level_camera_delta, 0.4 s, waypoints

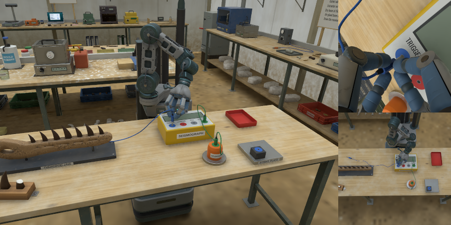R 33 561 1101, -29 81 -51, 88 43 18, 13, tips 0 -21 156, 10 0 154, 0 11 154, -21 0 156. Base. Camera 695, 1 44 90, 100 -1 0

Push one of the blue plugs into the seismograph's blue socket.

R500505500500500500487t500504498i497500498m500497498r508499496 B500500500
